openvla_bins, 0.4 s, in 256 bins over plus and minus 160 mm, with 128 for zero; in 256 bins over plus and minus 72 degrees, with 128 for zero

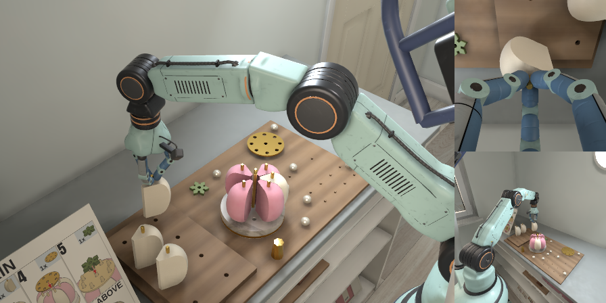R -167 54 1163, -2 76 65, -95 18 -24, 2, tips 0 -10 146, 8 4 146, -7 4 146. Base. Camera 970, 2 -76 -65

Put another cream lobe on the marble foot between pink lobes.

145 107 128 128 125 126 0 128 128 128 128 128 128 128 128 128 128 128 128
